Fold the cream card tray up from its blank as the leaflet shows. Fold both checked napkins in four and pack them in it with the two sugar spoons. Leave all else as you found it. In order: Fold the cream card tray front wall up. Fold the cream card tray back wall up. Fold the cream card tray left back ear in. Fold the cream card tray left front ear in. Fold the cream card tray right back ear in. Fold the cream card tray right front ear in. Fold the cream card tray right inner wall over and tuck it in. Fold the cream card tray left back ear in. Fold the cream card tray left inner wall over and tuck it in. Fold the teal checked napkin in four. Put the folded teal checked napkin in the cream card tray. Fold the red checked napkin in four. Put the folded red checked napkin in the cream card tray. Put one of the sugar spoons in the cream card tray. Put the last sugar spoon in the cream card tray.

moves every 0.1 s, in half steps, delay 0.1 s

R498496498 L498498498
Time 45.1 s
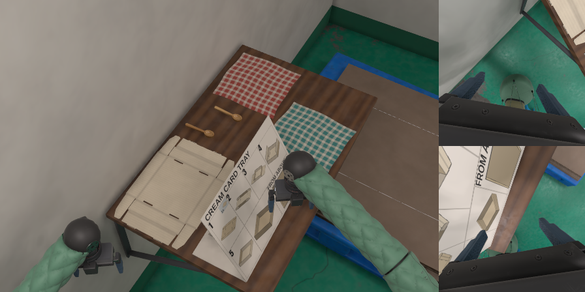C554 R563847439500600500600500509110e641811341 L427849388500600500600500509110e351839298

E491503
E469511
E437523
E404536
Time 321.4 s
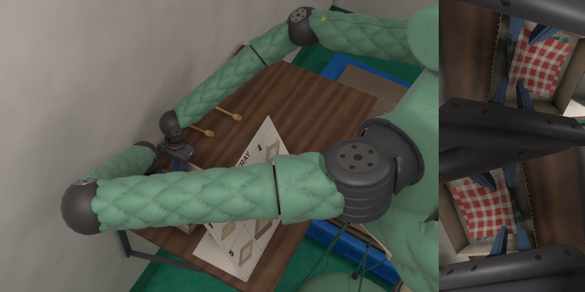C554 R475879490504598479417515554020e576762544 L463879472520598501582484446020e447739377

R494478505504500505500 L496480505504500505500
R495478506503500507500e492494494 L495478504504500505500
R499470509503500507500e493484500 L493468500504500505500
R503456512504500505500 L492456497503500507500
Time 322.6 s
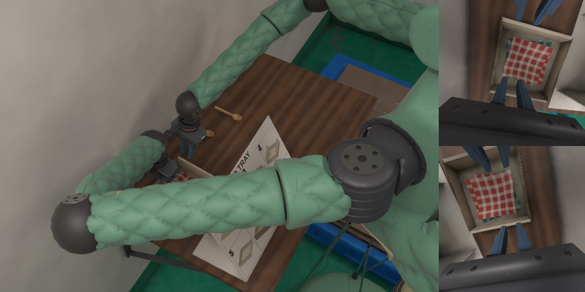C554 R482859496491599487416500555020e583744559 L466859471507599510584499445020e447731363

R505496506500502500515 L505496504499498502515
R522488528501512498500 L515488513499488502500
R539482555504524495500 L523480526497476500500
R547478571502528494500e531486529 L528478533497472500500
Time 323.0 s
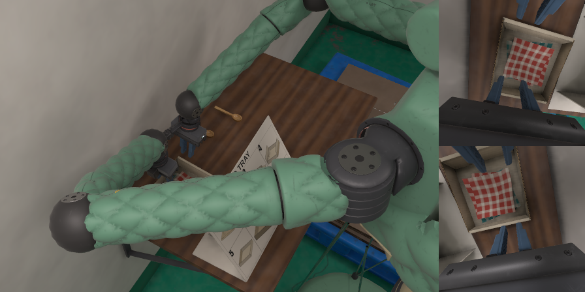C554 R484858500492599488420500560035e588742563 L467859473507599509587499450035e447731366

R546478573502530494500 L529478536496472499500
R546480570502530494500 L526480536496472499500
R545482567503530492500 L523482534496470499500e498500548
R542482568503530492500 L524484532494470501500e498502553
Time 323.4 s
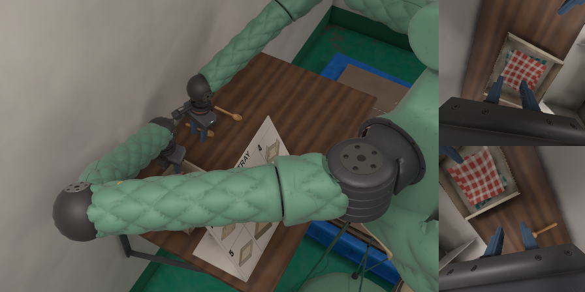C554 R494855515494599491435503576035e597736571 L472855480505600507595497470035e446731373

R540486561503528492500 L524484535496472502500
R538492557504528495500e525496516 L523492539497472500500
R531496552502526497500e521496512 L520498544498470499500
R528500547501526498500 L519504546498470499500
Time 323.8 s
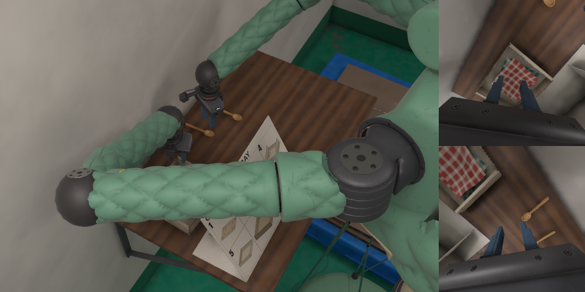C554 R501853528497600495452503588035e604733576 L476853488504600506600497491035e446732382

R526504543501526498500 L517508545497470500500
R524506542501526498500 L516508546497470500500
R524506542501524498500 L516510546500470500500
R524506542501524498500 L517510545500470500500
